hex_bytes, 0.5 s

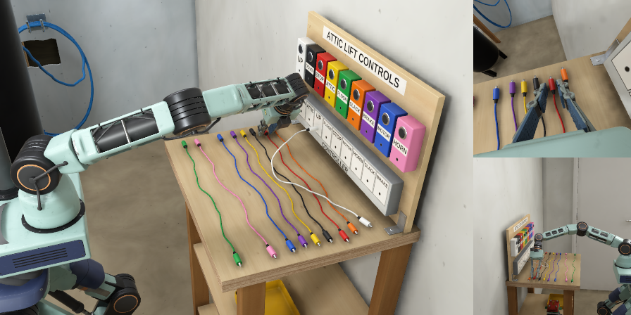R 95 798 1366, -21 79 58, 94 0 34, 25. Base. Camera 823, 0 55 83, 100 0 0

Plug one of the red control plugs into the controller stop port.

7FB7FA80480A8097ECE49800800800
